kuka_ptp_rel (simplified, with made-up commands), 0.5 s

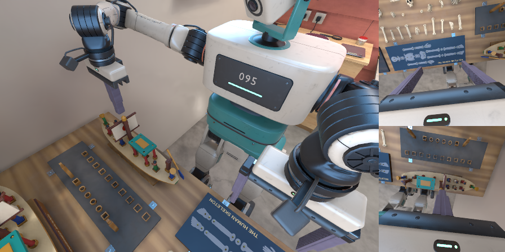R joints 128 71 -107 121 -70 100 50, 353 -317 254, 0 0 -100, -1 -100 0, 0. L joints 106 48 -82 117 -71 103 -108, 371 189 267, 0 0 -100, 0 -100 0, 128. Torso joints 330. Base. Camera 560 134 644, -55 -42 -72, -63 78 3

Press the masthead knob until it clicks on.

R: PTP_REL {A1 -1.50, A2 -9.06, A3 2.39, A4 -13.81, A5 1.46, A6 1.77, A7 -4.60}
R: GRIP(70.1)
L: PTP_REL {A1 0.03, A2 -0.03, A3 0.01, A4 0.07, A5 0.02, A6 0.00, A7 0.10}
